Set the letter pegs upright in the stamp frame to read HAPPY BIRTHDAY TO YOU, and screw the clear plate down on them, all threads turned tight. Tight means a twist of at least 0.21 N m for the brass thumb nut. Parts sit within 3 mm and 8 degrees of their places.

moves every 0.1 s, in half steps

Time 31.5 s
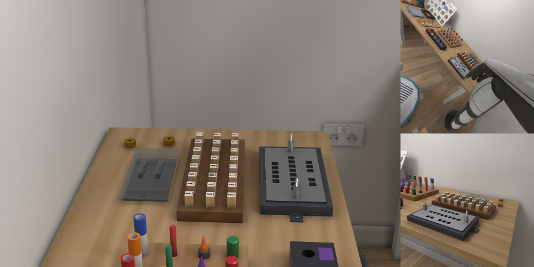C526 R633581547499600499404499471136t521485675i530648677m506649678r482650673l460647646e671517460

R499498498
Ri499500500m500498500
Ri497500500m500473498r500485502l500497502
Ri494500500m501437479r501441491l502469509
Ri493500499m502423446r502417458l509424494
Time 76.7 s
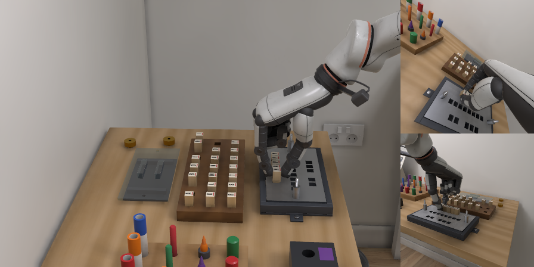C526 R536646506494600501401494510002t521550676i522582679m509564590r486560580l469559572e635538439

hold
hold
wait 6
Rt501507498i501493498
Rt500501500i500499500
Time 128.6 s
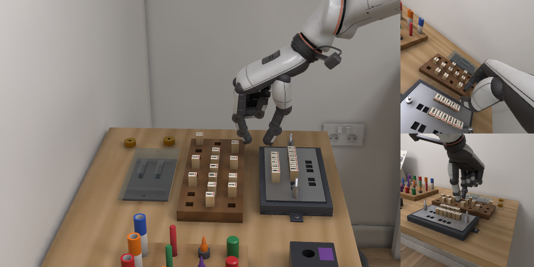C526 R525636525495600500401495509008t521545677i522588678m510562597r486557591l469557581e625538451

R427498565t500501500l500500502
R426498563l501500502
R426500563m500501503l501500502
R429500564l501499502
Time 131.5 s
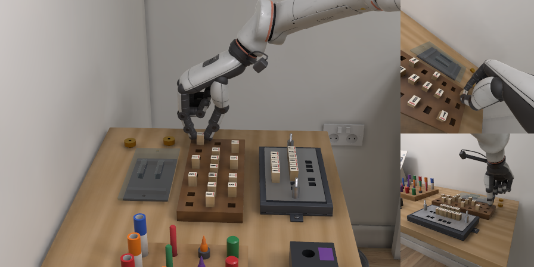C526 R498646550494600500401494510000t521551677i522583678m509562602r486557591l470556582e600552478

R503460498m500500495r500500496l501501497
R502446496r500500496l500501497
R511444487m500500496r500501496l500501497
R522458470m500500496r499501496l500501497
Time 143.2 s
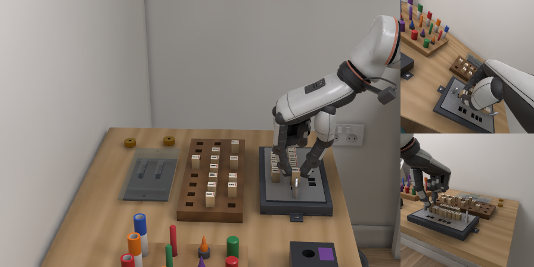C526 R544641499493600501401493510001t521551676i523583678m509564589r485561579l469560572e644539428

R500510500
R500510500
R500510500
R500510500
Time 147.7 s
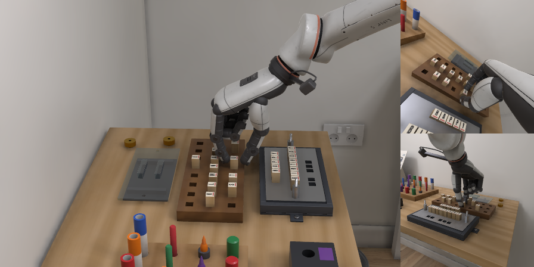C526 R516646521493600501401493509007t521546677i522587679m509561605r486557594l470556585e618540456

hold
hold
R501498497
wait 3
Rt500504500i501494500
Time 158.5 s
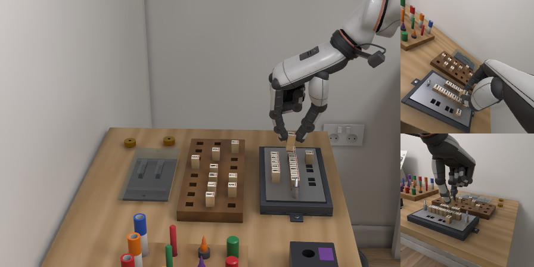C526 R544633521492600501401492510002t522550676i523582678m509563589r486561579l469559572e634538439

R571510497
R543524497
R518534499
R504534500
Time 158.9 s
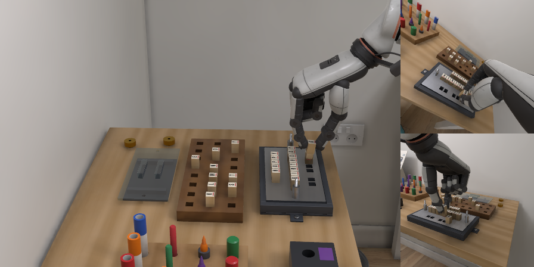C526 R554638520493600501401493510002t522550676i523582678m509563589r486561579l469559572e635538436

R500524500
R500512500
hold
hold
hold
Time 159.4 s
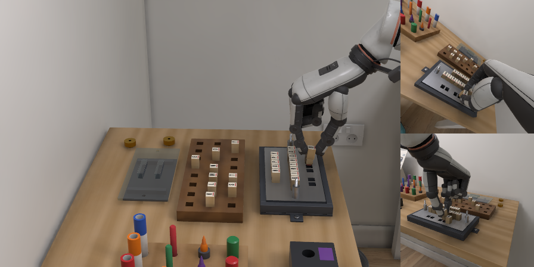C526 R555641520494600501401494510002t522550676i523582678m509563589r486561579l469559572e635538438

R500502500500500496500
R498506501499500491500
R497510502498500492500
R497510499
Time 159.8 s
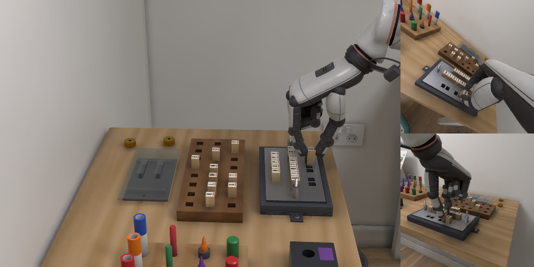C526 R555642521498600500401498510002t522550676i523582678m509563589r486561579l469559572e634538439

R500510500
R502508499
R502508499
R499508498
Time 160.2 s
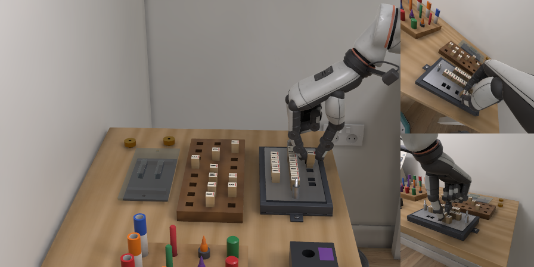C526 R555644521498600499401499510002t522550676i523582678m509563589r486561579l469559572e633538440

R499510498
R502510499
R502506499
hold
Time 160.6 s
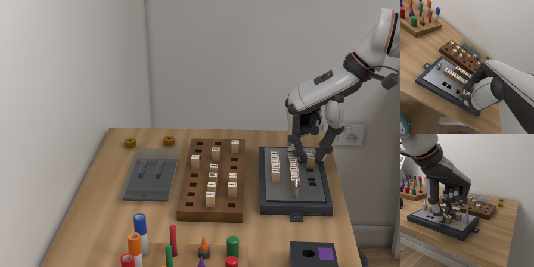C526 R555646521498600499401498510002t522550676i523582678m509563589r486561579l469559572e633538441

hold
Rt501511497i501490497m500501500
Rt501505499i501495499
Rt500499500i501500500m500499500
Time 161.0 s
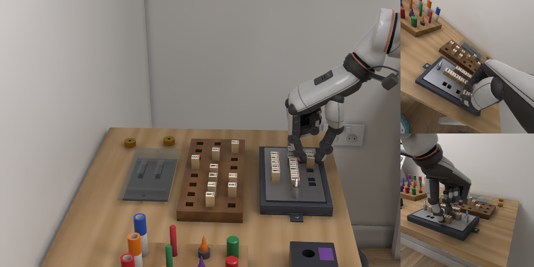C526 R555646521498600500401498510002t522550676i522583678m509564589r486561579l469559572e633538441

Ri500501500m500499500
Rt500498500
Rt500498500i499502500
Rt500498500i499502500
Ri499503500
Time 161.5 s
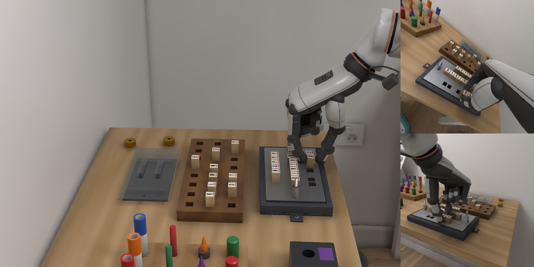C526 R555646521498600500401498510005t521547676i522583678m509563589r486561579l469559572e633538441

Rt501500500
Rt500501500
Ri500504500
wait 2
Ri499505501r501500500l499500500
hold
Rt500499500i498506501
Rt500498500i498508501r499500500l501500500
hold
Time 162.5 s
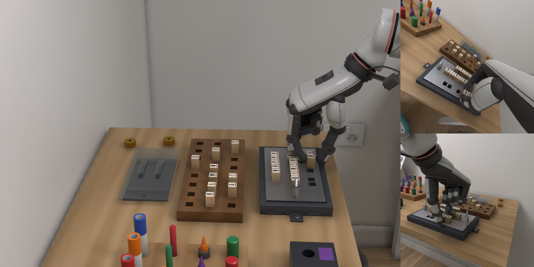C526 R555646520498600500400498510006t521546676i522584677m509563589r487561579l468559572e633538441

Ri498509502
hold
Ri498509502
hold
Ri498510502
R496492500
R496478500
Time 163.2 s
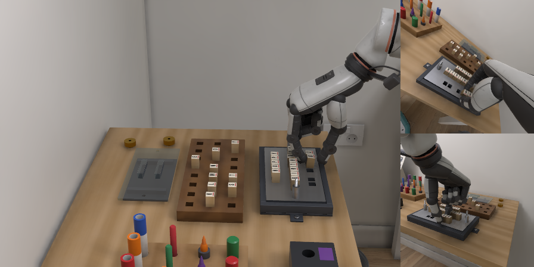C526 R555646520498600499400498510008t521545676i522586678m509563589r486560580l468559572e633538441

R492464502
R484454505
R464460517
R440474529501500502500i500497499m500500503r500499502l501498503
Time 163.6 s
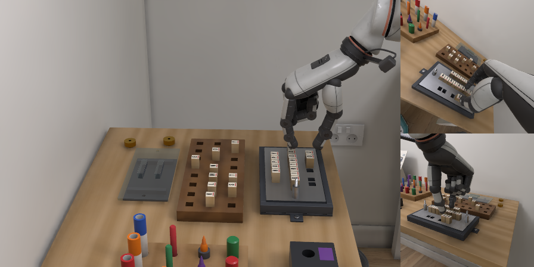C526 R553638521498600500401498510013t521545676i521595679m509563589r486560580l468559572e633538441

R422488538t500499500i501494499m500499506r500499505l501499505
R414496540500500504500m500499512r500496507l501498508
R411500542r500498509l501498506
R409500543503500505500m499500505r500500505l500500504
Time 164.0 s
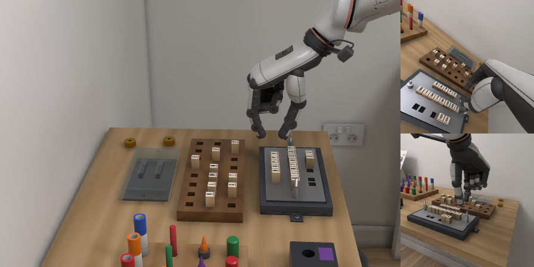C526 R533636531498600499401498510010t521544676i522590679m509561600r486557588l469556580e624539454

R419506540m499500503r500501505l500500502
R427516535501500506500m500500503r500500503l500500502
R451528523501500506500m500500503l501499503
R477538512503500505500m500501503r500499502
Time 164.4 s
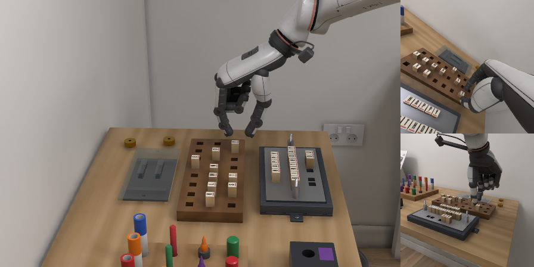C526 R519639538496600499401496509010t521544676i522590679m509561603r486558592l469556583e614543465

R494536501
R499530498
R502516499
hold
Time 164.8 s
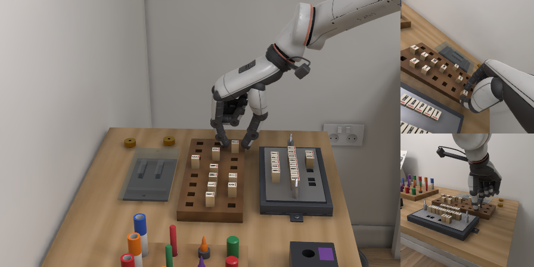C526 R517646539495600500401495509010t521544676i522589678m509562605r486557594l470556584e613544467

R502498499
hold
Ri500497499
Rt500504500i500494500
hold
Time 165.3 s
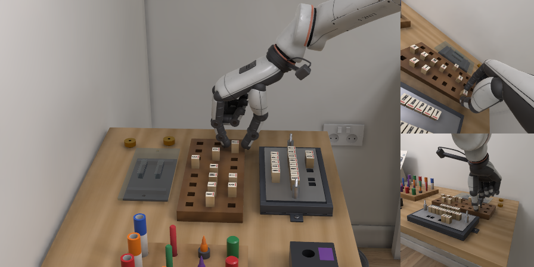C526 R517646539494600501401494509008t521545676i522587678m509562605r486557594l470556584e613543467

Rt500504500i501495500
Rt500504500i501494500
Rt500499500i500498500
Rt500504499i500494498m500500499r500501499l500500499
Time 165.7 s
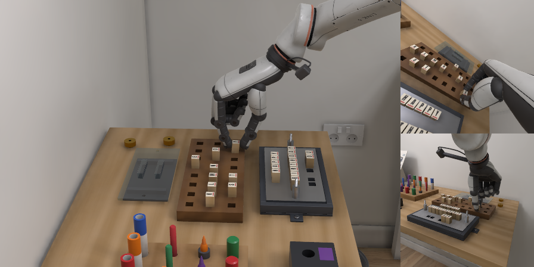C526 R517646539494600501401494509003t521548677i522583679m509562605r486557594l470556584e613543467

Rt501509497i502490496m500499495r500500496l500500496
Rt501513496i502488495l501501496
R501490497i502489496m500500495r500500496l501501496
R501476497i502488496m500500495r500500496l501501497
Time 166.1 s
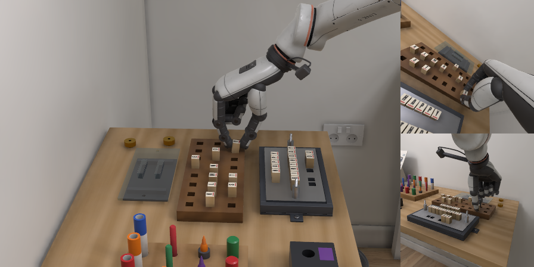C526 R517646539494600500401494509001t522549676i523581678m509562600r486557590l470557580e613543466

R502458499r499500496l501501497
R503444498m500500496r499501496l500501497
R513448487m500500496r500501496l500501497
R528462476
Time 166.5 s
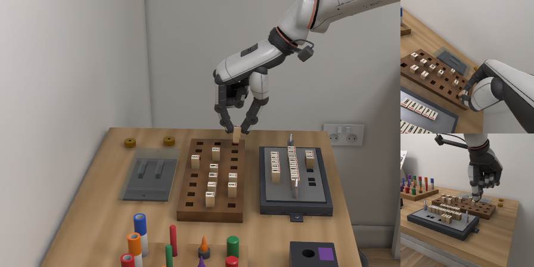C526 R518636538494600501401494509001t521549676i523581678m509562595r486557584l470558576e616542463

R546478460m500500496r500501496l500501497
R564490447
R573496439m500501497r499501498l500501498
R577498437m500501497r499502498
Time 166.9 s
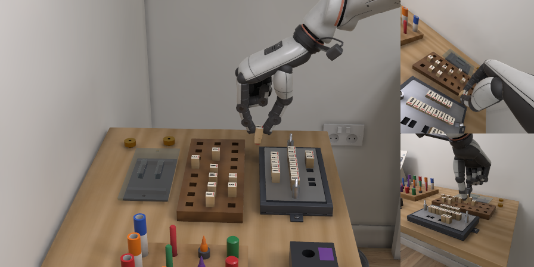C526 R528633530494600501401494509001t521549676i523582678m509562591r486558581l469559573e626538451

R579500441
R583500448
R576502463
R569506479
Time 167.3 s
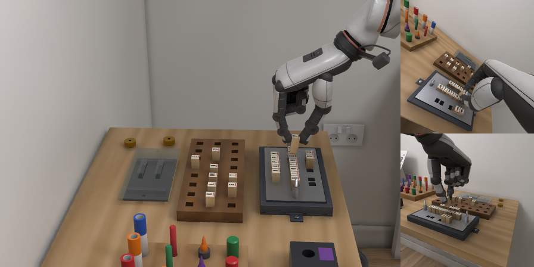C526 R546633518493600502401493510002t521549676i523582678m509563589r486560580l469560573e637538435

R548520490
R526532496
R507534500
R501528502
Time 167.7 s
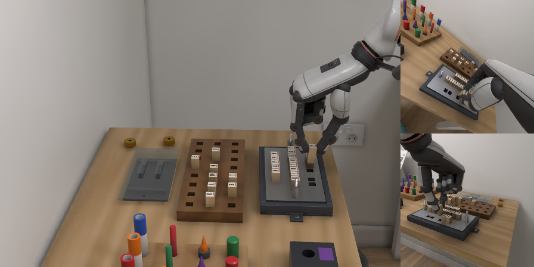C526 R554638516494600501401493509002t521549676i523582678m509563589r486560580l469560573e637538433

R499516498
R501506497t502512497m500501500r500502499
hold
hold
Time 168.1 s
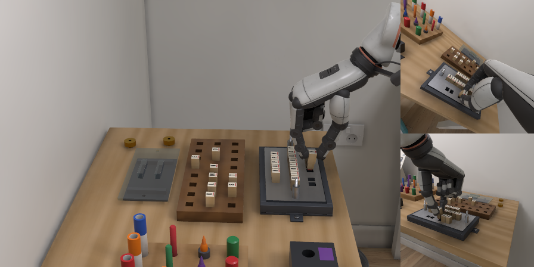C526 R554641516494600501401494509002t522549676i523582678m509564589r486561579l469560573e637538434

hold
hold
R498498501
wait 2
R500500500
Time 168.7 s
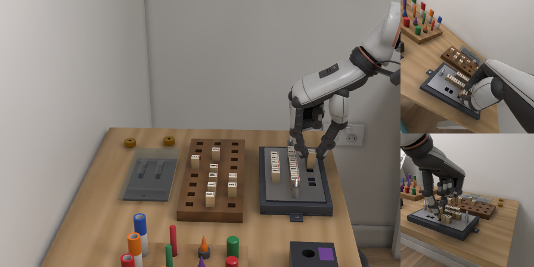C526 R554640516494600501401494509002t522550676i523582678m509564589r486561579l469560573e636538434

R498504501500500496500
R498506501499502491500
R498508501499502491500
R498508501
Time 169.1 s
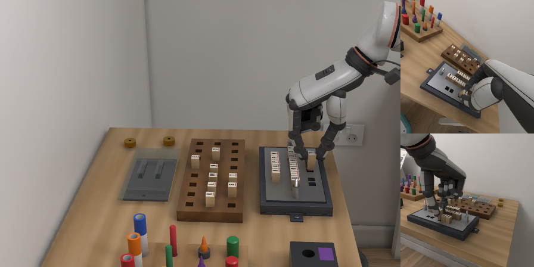C526 R554642516499600500401499510002t522550676i523582678m509564589r486561579l469560573e636538436

R500510500
R501510497
R499510498
R500510500
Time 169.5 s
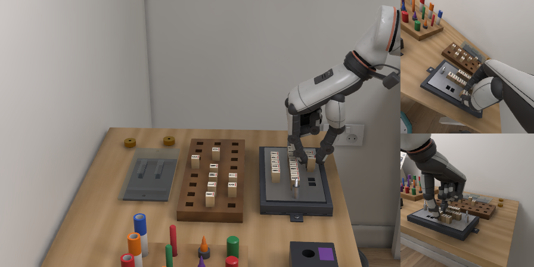C526 R554644516499600500401499510002t522550676i523582678m509564589r486561579l469560573e635538437

R500510500
R500510500
hold
R501502497
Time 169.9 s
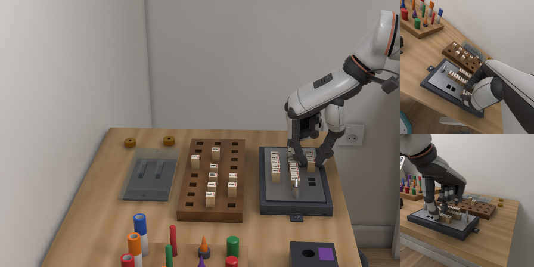C526 R554646516499600500401499510002t522550676i523582678m509564589r486561579l469560573e635538438

R499500498
hold
R500500500
hold
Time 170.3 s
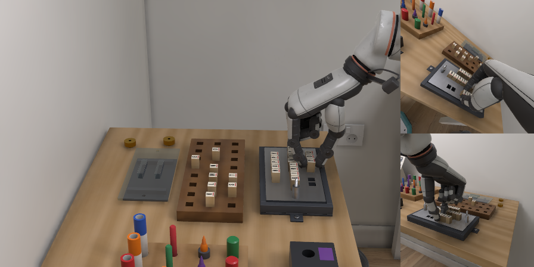C526 R554646516499600500401499510002t522550676i523582678m509564589r486561579l469560573e635538438

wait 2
Rt502507498i501493498
Rt500501500i500499500
Rt500499500i500501500
Rt500498500i500501500
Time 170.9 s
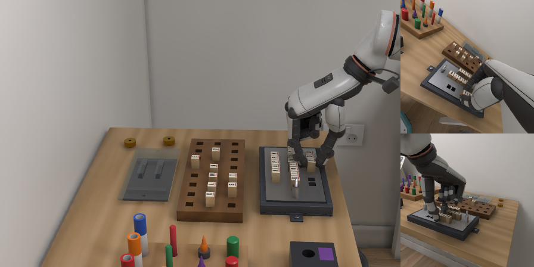C526 R554646516499600500401499510004t522548677i523582678m509564589r486561579l469560573e635538438

Rt500498500i500502500
Ri500503500
Rt500499500i499504500
hold
Ri499505501
Rt500501500i499505501
Ri499506501
hold
Ri499506501
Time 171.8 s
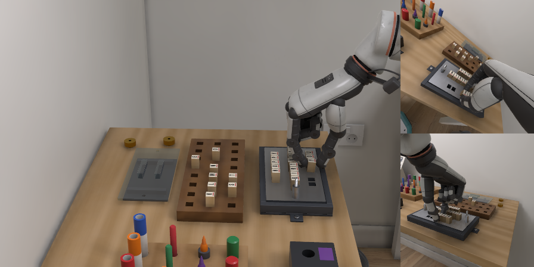C526 R554646516499600500401499510006t522547677i523583677m509564589r486561579l469560573e635538438

R497496499i499507502
R497484499
R496470500i499507502r501500500l499500500
R489458502
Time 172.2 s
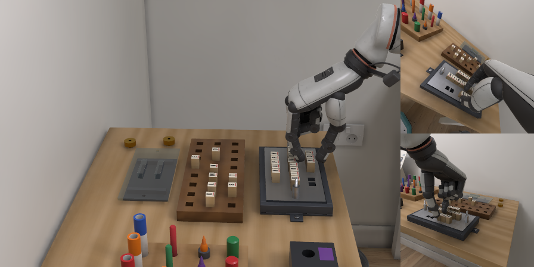C526 R554642516499600500401499510009t522547677i522589679m509564589r486561579l468560572e636538436

R476458507i500502500
R453468515501500502500t500499500i500498499m500497505r499498506l501500502
R431484521i500497499m500499505r499498505l502496505
R415494526499498503500m500499510r499497510l502497509
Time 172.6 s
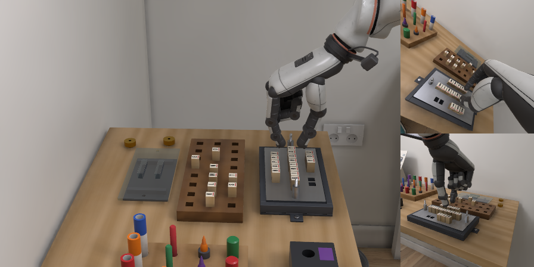C526 R542636520499600500401499510008t522546677i522588678m509562593r486559584l469557576e633538441

R409498527500498504500m500500507r500499506l501499505
R407500528r500500505l500500504
R406500526501500506500m499500503r500500503l500500502
R406500526m499500503r500500503l500500502
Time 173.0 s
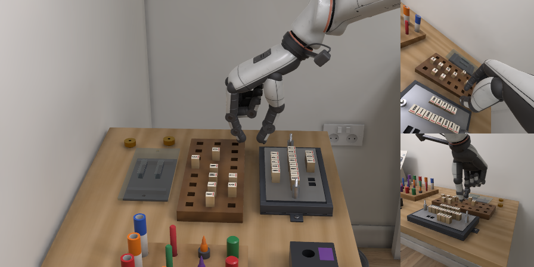C526 R524636525498600500400498509008t522546677i522587678m509562600r486558591l469556582e623539453

R412502525501500506500m499500503l501500502
R425512522m500500503r500499502
R444524515501500506500m500500503
R469536507m500500503l500499501
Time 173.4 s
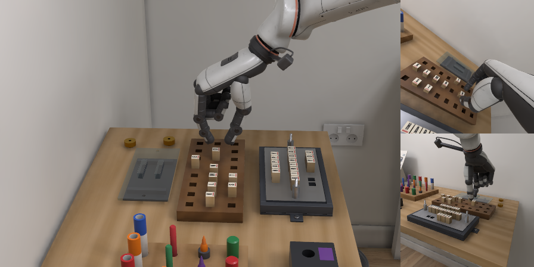C526 R508639530496600500400496509007t522546677i522587678m509562604r486557593l470556584e612543463

R489538505503502505500
R498532501
R502520499
hold
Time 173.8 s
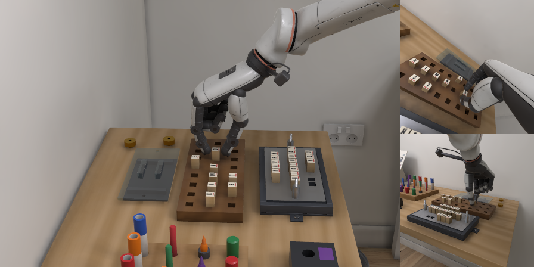C526 R506646531494600501401494509007t522546677i522587678m509562606r486557594l469555584e610544465

hold
R502498499
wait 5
Rt499504500i500495500
hold
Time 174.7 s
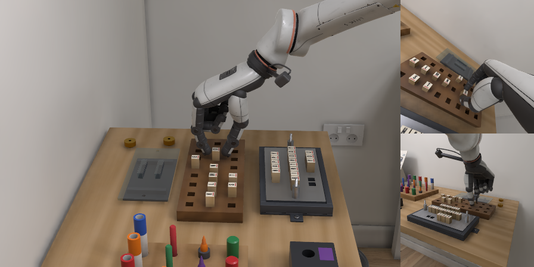C526 R506646531494600501401494510006t522547677i522586678m509562606r486557594l469555584e610544465

Rt500505500i501495500
Rt500501500i500498500
R502498499t501505498i501494498m500500498r500500499l501500499
Rt501509497i501489496m500499495r500500496l501501496
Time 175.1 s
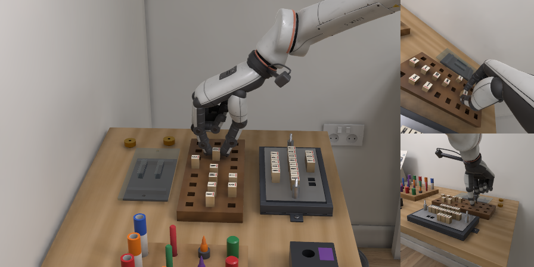C526 R506646531494600501401494509002t521549677i523583679m509562605r486557594l469555584e610544465

R502492499t501512496i502487495
R502478499i502489496m500500495r500500496l501501496
R503462498m500500495r500500496l501501497
R504446495t501512497r500500496l501501497
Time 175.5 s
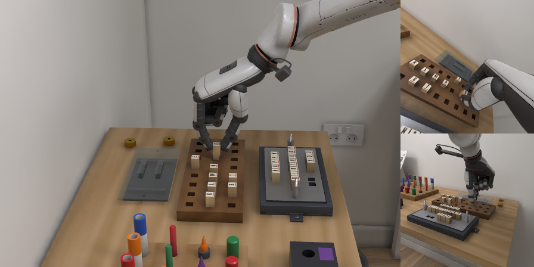C526 R506643531494600501401494510001t521550676i523582678m509561600r486557589l470557580e611543463

R514444489m500500496r500501496l500501497
R535456477m500500496r500501496l500501497
R558476465
R576490452m500500496r499501496l500501497
